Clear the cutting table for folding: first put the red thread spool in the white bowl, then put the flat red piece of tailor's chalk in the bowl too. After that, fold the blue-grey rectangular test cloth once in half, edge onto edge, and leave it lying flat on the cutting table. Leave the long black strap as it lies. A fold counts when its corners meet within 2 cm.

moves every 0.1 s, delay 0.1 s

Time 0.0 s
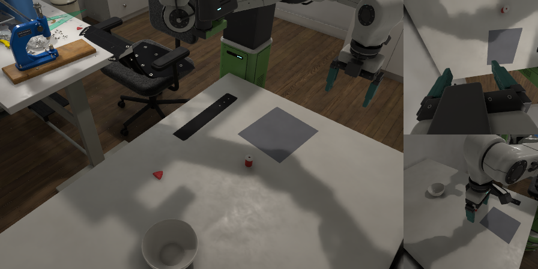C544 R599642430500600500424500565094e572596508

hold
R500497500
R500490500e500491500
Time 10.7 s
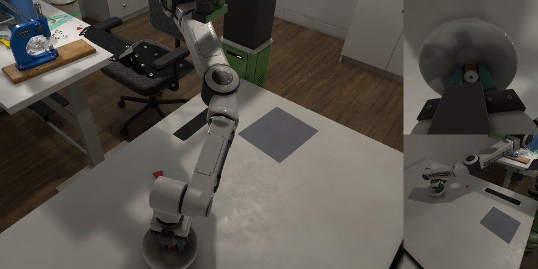C544 R481718363499600500403499522038e513638436

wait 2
R500490500499500499500e505491499
R500480501
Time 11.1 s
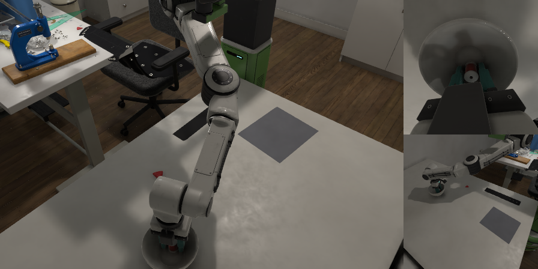C544 R481718363500600500403499522038e513638436

R500470502
R499465505
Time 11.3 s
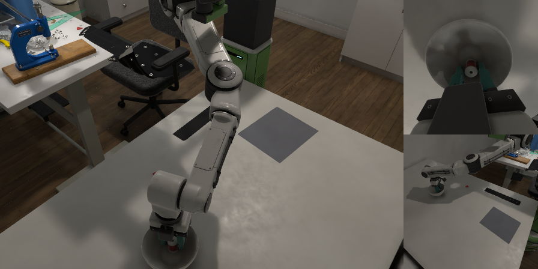C544 R481711363500600499403500522038e517633436

R496466518
R492472533501500500519e530485511
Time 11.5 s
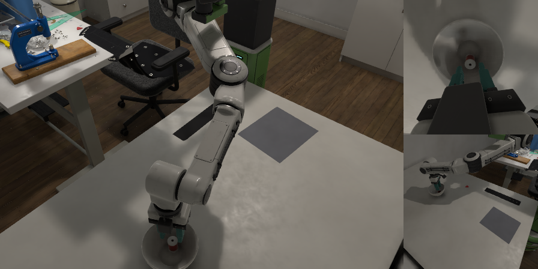C544 R481705364500600499403501522038e519631436

R490481543e531487513
R489489548
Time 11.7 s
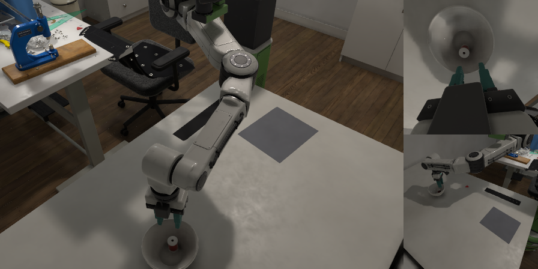C544 R479699375501600499403501522038e529627440

R488496549
R488501550
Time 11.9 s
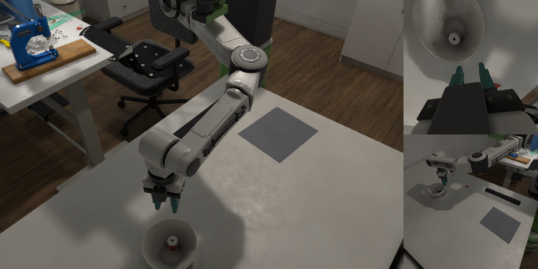C544 R477698383501600499403501522038e532626441

R488504550
R488506550e515504512
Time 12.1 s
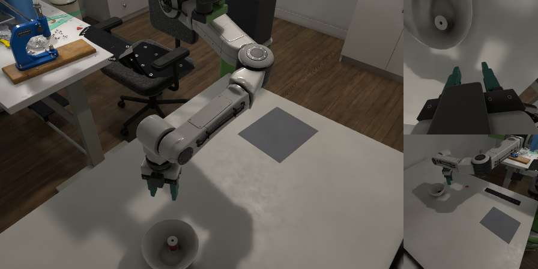C544 R474698393501600499403501522055e536627445

R487509549500499500500e512504510
R488513549e509507509
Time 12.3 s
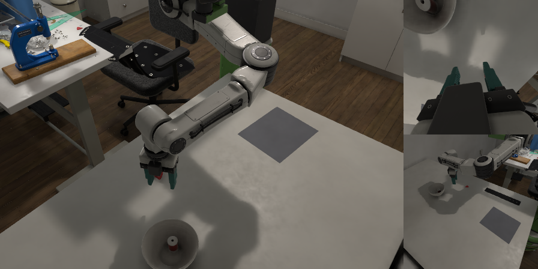C544 R472700404501600499402501522057e540628447

R488517548
R489519544
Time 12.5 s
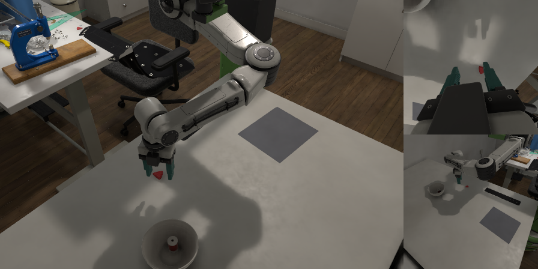C544 R469703414501600499402501521057e542629449

R491523537
R494525528501500500500
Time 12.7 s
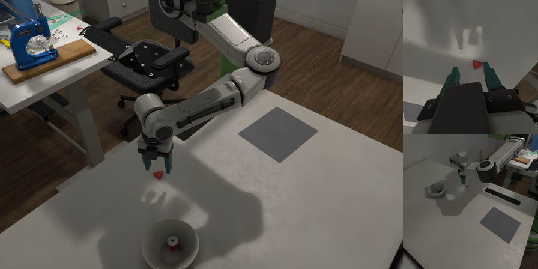C544 R467707423501600499402501521057e543632451

R496524516
R498521507
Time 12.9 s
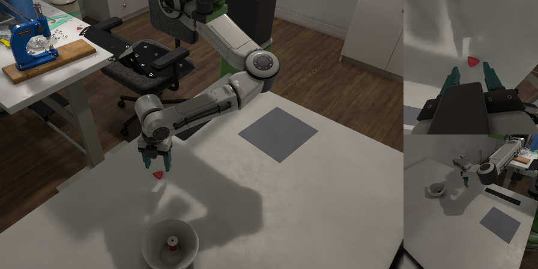C544 R466713429501600499402501521057e543636452

R500515502
R500508501e499502500
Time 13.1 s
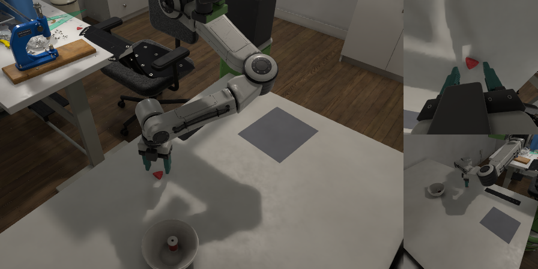C544 R465717429501600500402501521057e542639453

R500503500
hold
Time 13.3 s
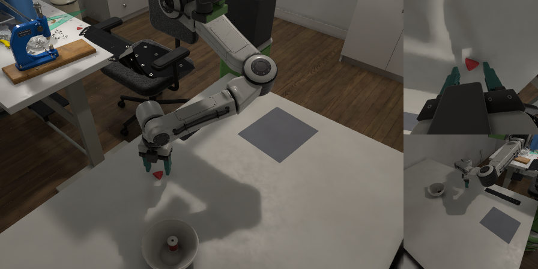C544 R465718429501600500402501521057e542640453

hold
hold
R497503499
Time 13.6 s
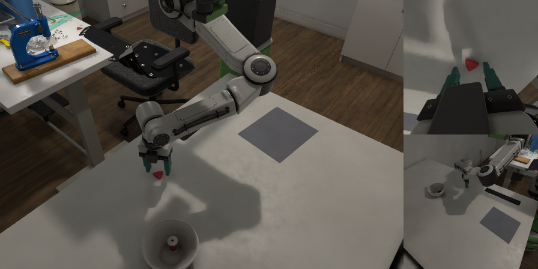C544 R465718429501600500402501521057e542640453

R495507499500501501500
R496509499
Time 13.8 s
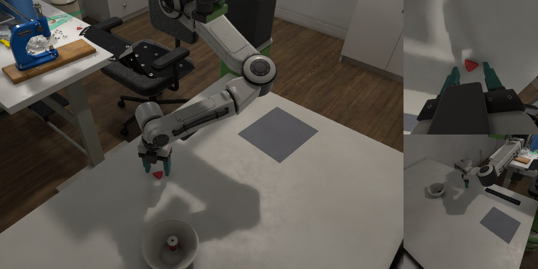C544 R464719429500600500402500522057e541640453

R499508500500501500460
R499507500500501500460
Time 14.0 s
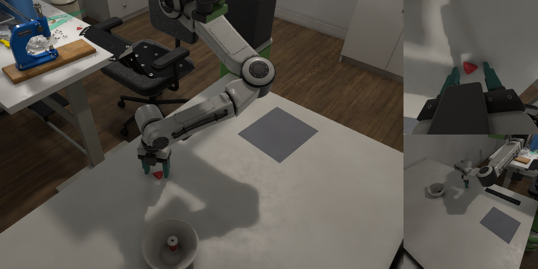C544 R464721429500600500402500522057e541642453

R500505500500500500460
R500502500
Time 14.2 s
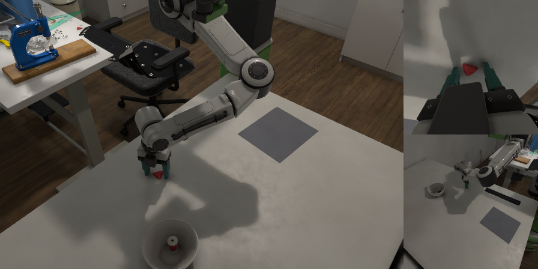C544 R464723429500600500403500523057e540643453

hold
R500499500500500500460
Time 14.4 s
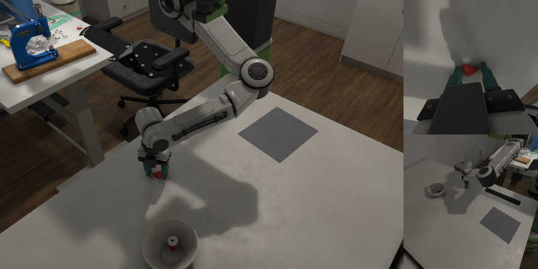C544 R464723429500600500403500522043e540643453

R500499500500500500462
hold
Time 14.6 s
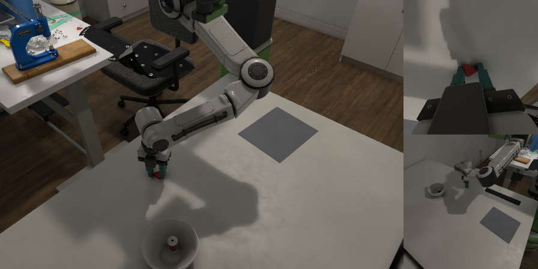C544 R464723429500600500403500522033e540643453

R500500500
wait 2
R500489499
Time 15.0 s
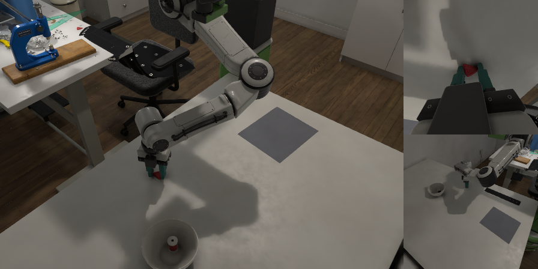C544 R464723429500600500403500522033e540643453

R501478496
R503472487
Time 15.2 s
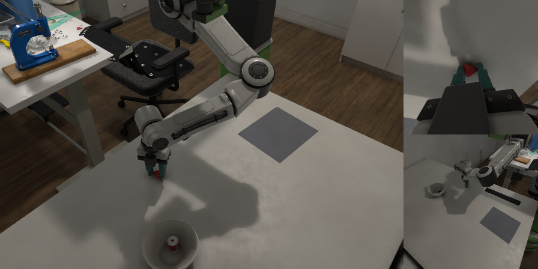C544 R464720428500600500403500522033e540642453

R505470478e502479493
R507470466e500477491
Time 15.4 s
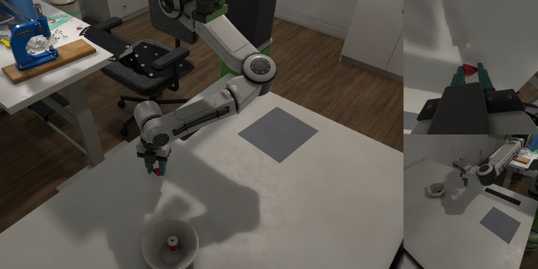C544 R465714425500600500403500522033e541639452

R509471456e496480490
R511476451e494483490
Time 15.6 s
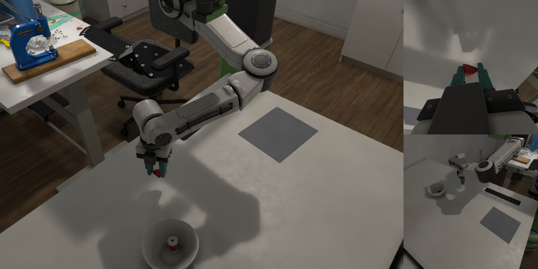C544 R466708417500600500403500523033e541634450

R511480449
R511484448500500500500
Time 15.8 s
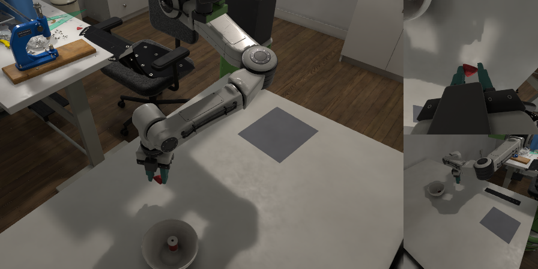C544 R469703406500600500403500523033e540630448

R511486447
R511489446
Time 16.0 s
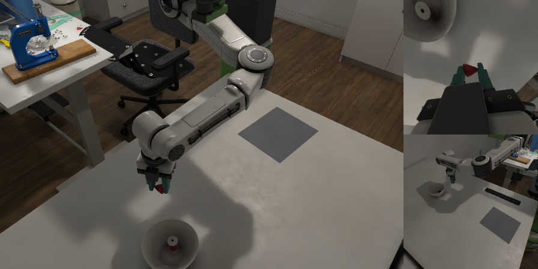C544 R471699395500600501403500523033e537628445

R511492446e476493484
R512496446e472494483
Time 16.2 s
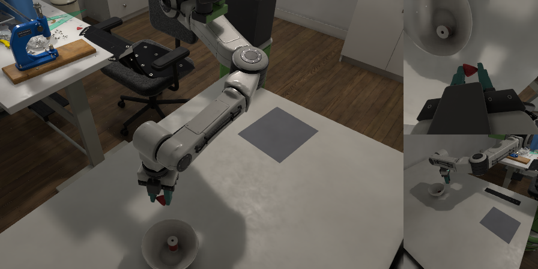C544 R474697383500600501403499523033e532627442

R512499446e467497483
R510504452e463500483
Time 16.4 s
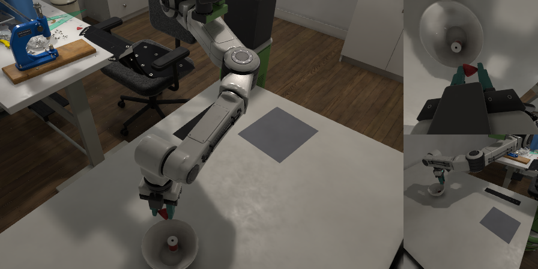C544 R476696372500600501403499523033e526626438

R508509459
R506514471
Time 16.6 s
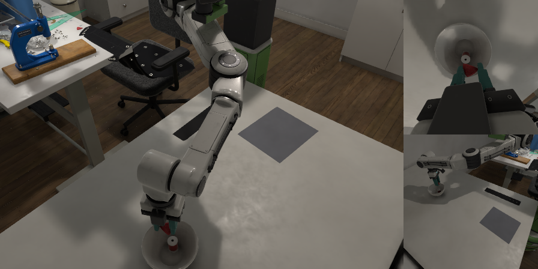C544 R479698360499600501403499523033e514626433

R504517483
R503514492
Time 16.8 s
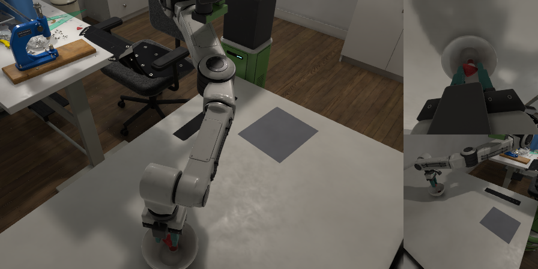C544 R479701356499600501403499522033e510627432

R501509497
R500504500
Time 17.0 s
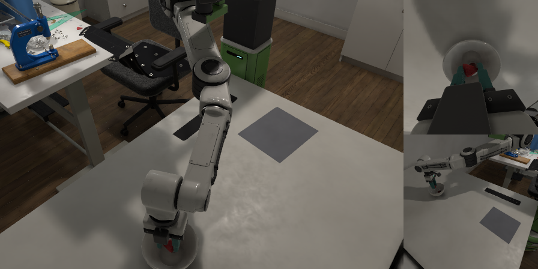C544 R480703355500600501403500523033e507629431

hold
hold
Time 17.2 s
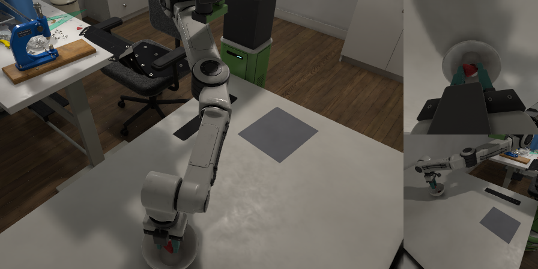C544 R480704355500600500403500523033e506629431

hold
R500509500
R500519500
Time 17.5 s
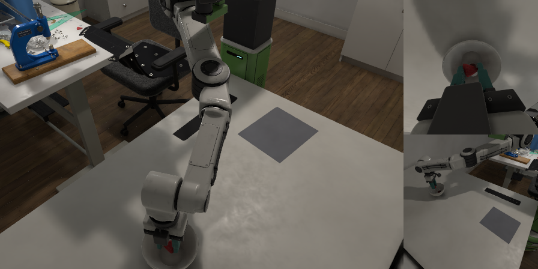C544 R480704355500600500403500523033e507629431

R500525500
R500526500
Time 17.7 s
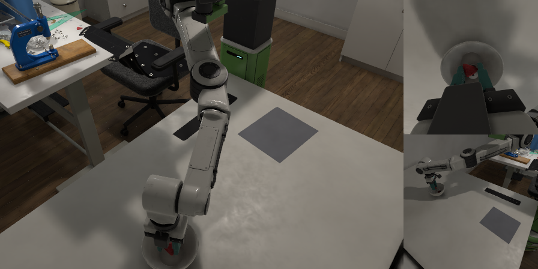C544 R480708355500600500403500522033e505632431

R499523500499499500500
R500518500
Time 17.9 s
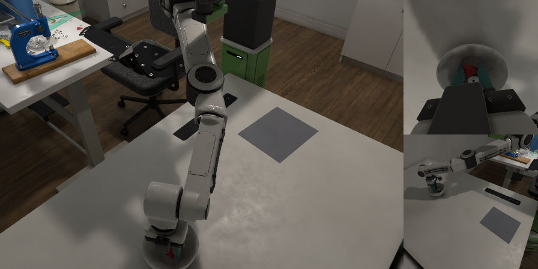C544 R480714355500600501403500523033e502635431

R500510499
R500506500500500500510
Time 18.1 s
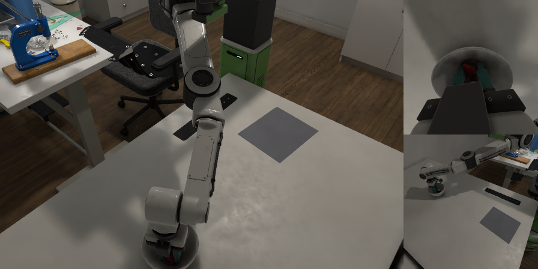C544 R480718355500600500402500522033e500637432

R500503500500500500506
R500502500
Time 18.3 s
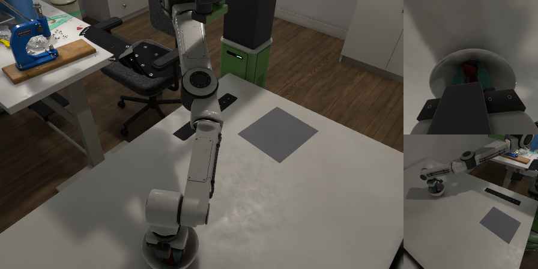C544 R480719355500600500402500522033e499638432

hold
hold
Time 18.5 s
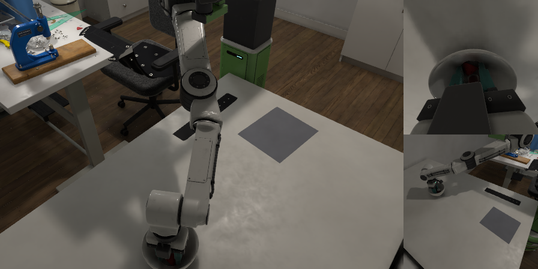C544 R480720355500600500402500522039e499638432

hold
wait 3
R500490501500501500500
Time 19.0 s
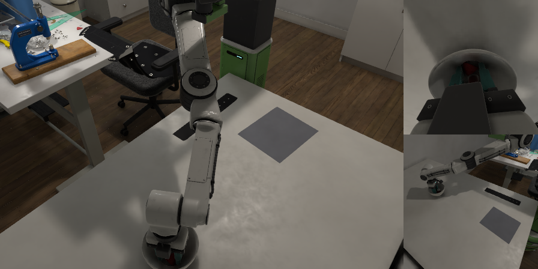C544 R480720355500600500402500522039e499638432

R500479501
R501468501
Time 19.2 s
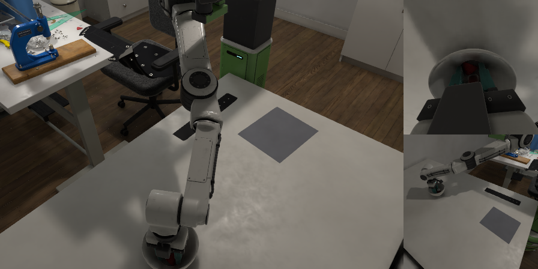C544 R480719355500600500402500522039e500637432

R503464504e523480500
R512465515500498500500e541479507
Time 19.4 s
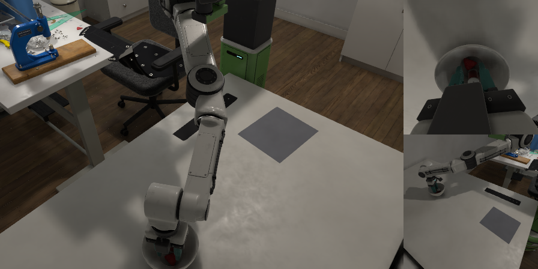C544 R480712355500600500403500523039e504634432

R522470528500496500500
R529478537501493500500
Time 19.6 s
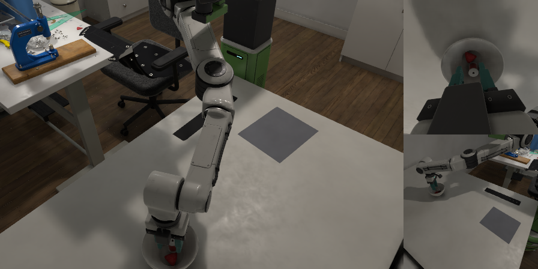C544 R482704357500600499402500521039e512629433

R531484541501491500493
R532488543501490501500e553493531
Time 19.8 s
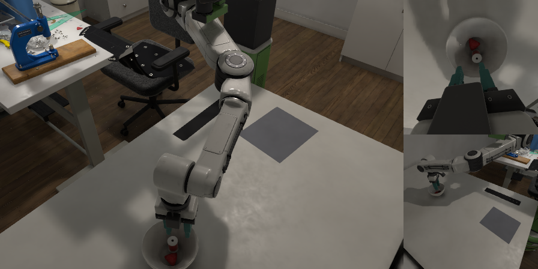C544 R488699365500600499401501517039e525627438

R532490543501490501500
R532492543501490500500
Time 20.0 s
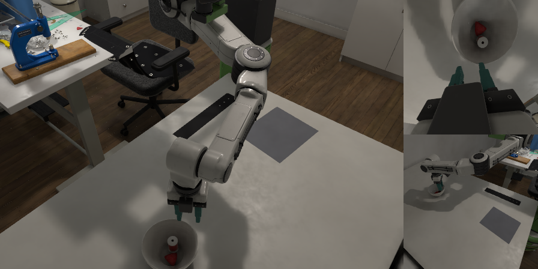C544 R496696376500600499400500508033e542625448

R532493543501490500500
R533495544501490500500e538497540
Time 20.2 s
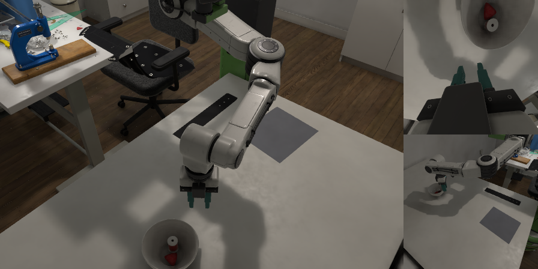C544 R503695386500600499400500501032e550625456

R533496543501490500500e534495540
R533496543501490500500e532495543
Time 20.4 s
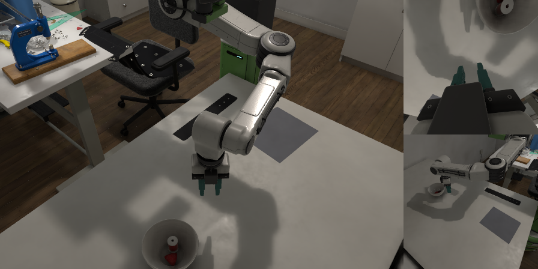C544 R508694393500600499400500495032e554624461

R533497543500490501500e528498544
R533499543500490501500e527499549
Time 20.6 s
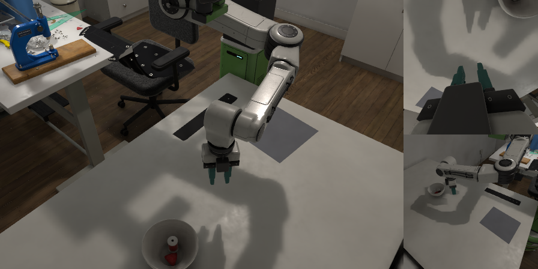C544 R515693402501600500401500488032e561623470

R533499543501490500500e523498548
R532500544501490500500e519497548
